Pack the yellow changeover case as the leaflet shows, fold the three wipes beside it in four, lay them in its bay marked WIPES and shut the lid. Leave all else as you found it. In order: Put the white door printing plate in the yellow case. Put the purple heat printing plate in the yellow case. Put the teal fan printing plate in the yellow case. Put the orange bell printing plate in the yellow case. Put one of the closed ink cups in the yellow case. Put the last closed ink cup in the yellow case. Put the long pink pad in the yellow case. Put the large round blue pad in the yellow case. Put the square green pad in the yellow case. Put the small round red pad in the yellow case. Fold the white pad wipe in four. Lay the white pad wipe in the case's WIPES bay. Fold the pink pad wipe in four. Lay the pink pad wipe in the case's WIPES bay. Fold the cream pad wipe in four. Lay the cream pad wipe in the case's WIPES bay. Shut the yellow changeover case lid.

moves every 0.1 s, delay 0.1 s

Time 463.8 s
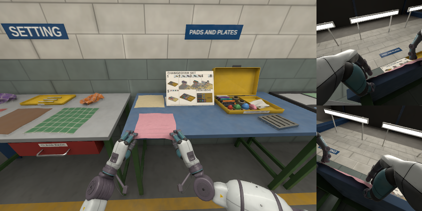C528 R523613364462517591493402516021t522533654i530574655m506574655e644609256 L467614362536518592494598483022t522466653i530423654m506426654e426661202

Rt499509499i500495500m499495500 Li500505500m500505500
Rt499509499i500494500m500494500 Li500505500m500505500
Rt499503499i500494499m500493499 Li500505500m500505500
Ri500493499m500498499 Li500505500m500506500
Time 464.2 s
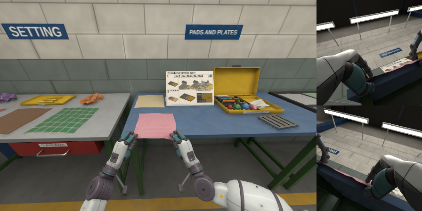C528 R523613364462517591493401516014t522536654i530569655m506571656e644609256 L467614362536518592494598484017t522467653i530429655m506431655e426661202

Ri500492499 Li500505500m500506499
Rt499506499i500496500m500497499 Li500505500m500502499
Rt500517496i500492496m500493497 Li500506500
R499502502t502527492i499486493m501490496 Li500506499
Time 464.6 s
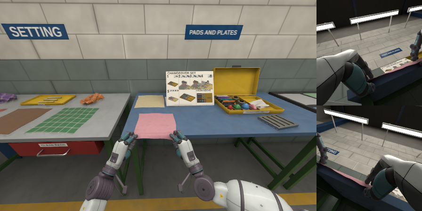C528 R523612364462517591493401515013t522534654i530566656m506570655e644609257 L467613362536517592494598484015t522468653i530434655m506432656e426661203

Rt503534489i499481491m501487495 Lt500491499i500504498m500506498
Lt501480495i499510495m500509496
Lt502471492i499515493m501513495
Rt503534488m501487494 Lt503469491i499514494m501514494
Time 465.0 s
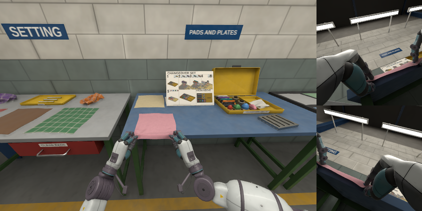C528 R523613364462517591493401516009t522536654i529561653m505570656e644609257 L467614362536518592494598484010t521467653i530441653m505432656e426661202

Lt503469490
Rm501486494 Lt503468490i499514494m501515494
hold
Lt503467490i500515494m501516494
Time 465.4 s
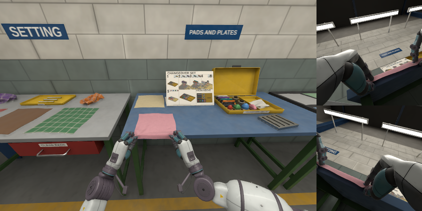C528 R523613364462517591493401516009t522536654i529561653m505570656e644609257 L467614362536517592494598484009t521466654i528442653m506433656e426661202

L499502501500500500500t504466489m501516493
R500501501 Li502515493
R500501500 L499501501t504465489i501508496
L499501500
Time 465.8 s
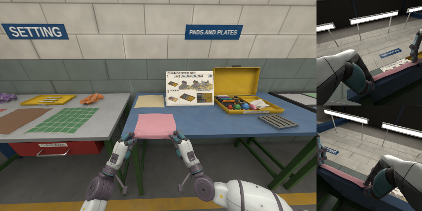C528 R523612363462517591493401516009t522536654i529561653m505569656e644609256 L467614361536517592493599485003t521466654i528452649m505432657e427661202

R499501499
Rt502532490i499487495m501487495 L499500499
Rt502529491i500489495m501488495
R500500499t503532489i500487494m501487494
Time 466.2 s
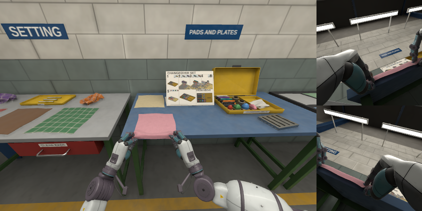C528 R523613363462517591493401515009t522536655i529560654m505570656e644609256 L467614361536517592493599484003t521465654i530452649m505432657e427661201

R500499498t503535488i500485493m501485494
L499499499
R500498498 L499499498
R500497497t503536488m502486494
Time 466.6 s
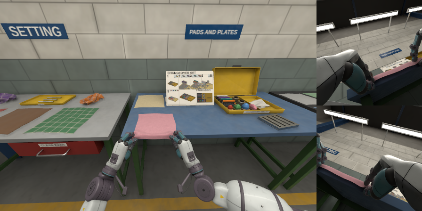C528 R523612363462516591494401515008t521535655i532558653m504569656e644609256 L467614361536517592493599484003t521465654i530452649m505432657e427661201

L499498497
R500496497
Rt503537487i498494497e502496501
hold
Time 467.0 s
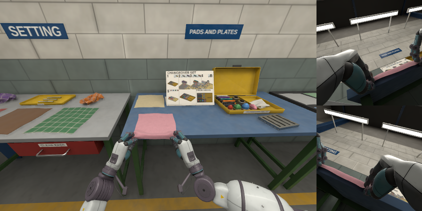C528 R523612363462517591493401516005t521535655i531552650m505569656e644609255 L467614360536517592493599484003t521465654i530452649m505432657e427661201

hold
Ri500493497m502485494
hold
hold
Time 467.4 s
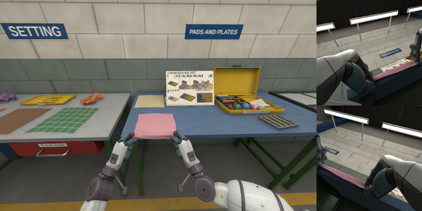C528 R523612363462517591493401516004t522535655i530551650m505569656e644608256 L467614361536517592493599484003t521465654i530452649m505432657e427661201

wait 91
R500496496
R500496495 L499498496
R500496494 L499498494
R500496492 L499497493
R499496491 L499497492
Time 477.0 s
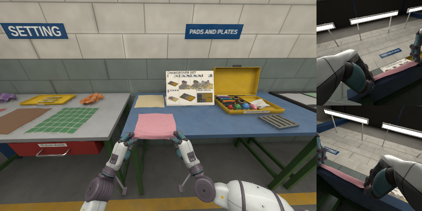C528 R523612362462517591493401516004t522535655i531551650m505569657e644608256 L467613360536517592493599485000t520458653i531449651m506434657e427661200

R499495491 L499500494t504475491i498507496m501513493
R501499494t505526490i496490495m501488494 L499501496t505479492i498507496m501508495
R501500498t505522492i495490495m501490495 Lt505479492i498508496
Rt504516495i496495497m501493496 L500500500t505478492i497509496
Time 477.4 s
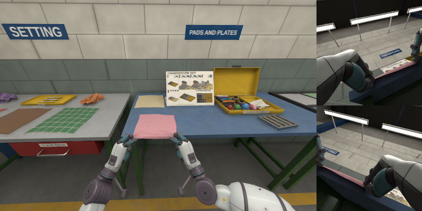C528 R523611360462517591493401516000t519547652i532557653m506564655e645608255 L467613358536517592493598484000t519454652i532446652m507442653e426661199

Rt504511497i497496498m501494497 Lt505477491m500507496
Rt505512497i501493498 Lt505477491i497511494
Rt505515495i499491496m500492496 Li502513494
Rt505518494i499490496m500491496 Lt507476491i501513494m501506497
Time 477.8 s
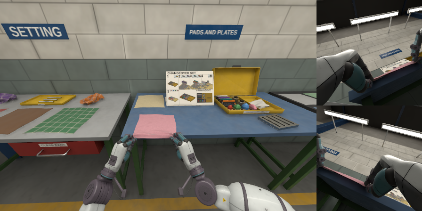C528 R523611360462517591493401516000t518547653i530558653m506564655e645608255 L467613358536517592494598484000t518454652i529445652m506442653e426661199

Rt505517494 Li498511495
Rt505511497i499494498m501494497
Rm501494497
hold
Rt505512497
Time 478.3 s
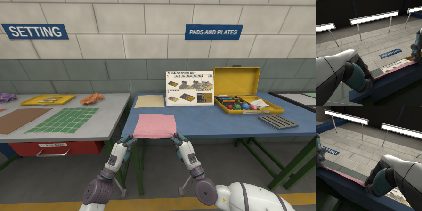C528 R523611360462517591493401516000t518547653i530558653m506563655e645608255 L467613358536517592494598484000t518454652i530446652m507442653e426661199

hold
hold
hold
Rt505513496
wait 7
R500499500499500500500 L500499500
R500498500 L500498500499500500500
R500495500498501500500 L500495500498500500500
R500493500498500500500 L499493500497500500500
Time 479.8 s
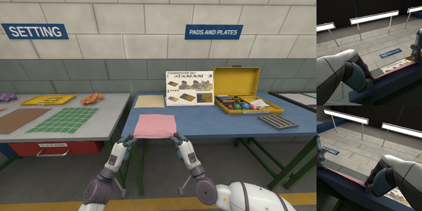C528 R523610360462519591493402517000t518547653i530558653m506563655e645608255 L467612358536519591494598482000t518454652i530446652m507442653e423660199

R500490500497500500500 L499491501497500500500
R501489501496500500500t505514496i500494498m501493497 L500489501496500500500
R501488501495500500500 L500486501496500500500
R501487501495500500500t505516494i499492496m501492496 L500486501496500500500
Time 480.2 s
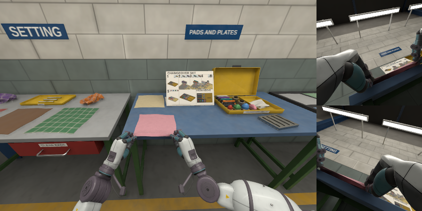C528 R523607360462523590493403522000t518547653i530558653m506563656e646606255 L467608358536523590494597478000t518454652i530446652m507442653e413658202

R500486501495500500500t504512497i499494498m500493497e505490504 L500486501495500500500
R500485502495500500500e505488506 L500485502494500500500
R500484504494500500500t504513496i499492497 L500484504493500500500
R500482506492500500500t504512496i499493497 L500482506492500500500e445467534
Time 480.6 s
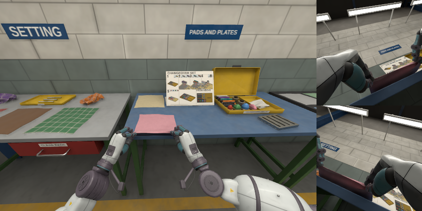C528 R523600361462531587493405530000t518547653i530559654m505563656e649601257 L467602360536531588494595469000t518454652i530446652m507442653e390648212

R501480508490500500500t505514496i499492497m501492496 L500479508491500500500e442459541
R501477509489500500500t505517495i499491497m501492496 L500477510490500500500
R501476510489500499500t505520493i499490495m501491495 L500477511489500500500
R501476511489500499500t506522492i499487494m502490495 L500477511488501500500
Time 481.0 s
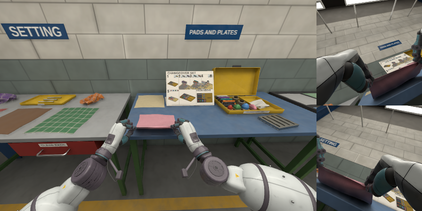C528 R523593364462542582494410543000t518547653i529559654m505563656e650595260 L467594363536541584495590458000t518454652i530446652m507442653e373636225

R500475511488500500500t506524490i499485493m502489494 L500476511488501500500
R500475511488500500500t506526490i500483493m502488494e502471519 L500476511488500501500
R501476511488500500500 L500476511487500501500
R501475512488500500500i495486494 L501475512487500500500
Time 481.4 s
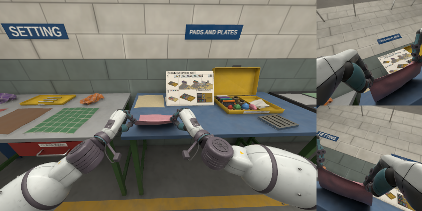C528 R523584369462555574493418557000t520549653i532558654m506563656e651585267 L467585367536555575494582443000t518454652i530446652m507442653e360618243

R502475512487500500500i499484493 L501475512488501500500e489462535
R501475512487500499500 L500475513488501500500e492463533
R501476512488500499500 L499475512488500500500e497467532
R501477512489500500500 L500477511488500500500e500472529
